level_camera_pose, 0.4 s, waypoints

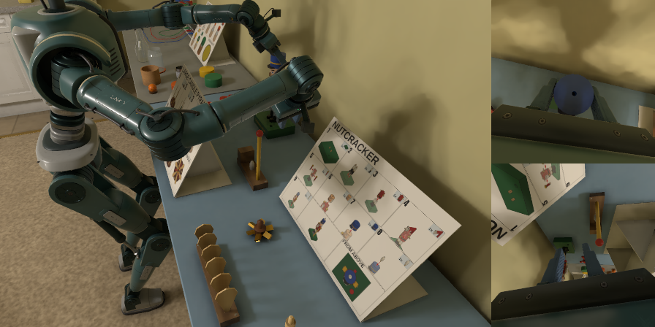R 117 438 740, -2 84 54, -90 22 -37, 33. L 125 424 1155, 56 80 22, 36 0 -93, 57. Base. Camera 1474, 0 62 79, 100 0 0
R529609435498584554410522463033 L531606539556580522536500407057 B500500500

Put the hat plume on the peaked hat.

L531606539556580522536500407068
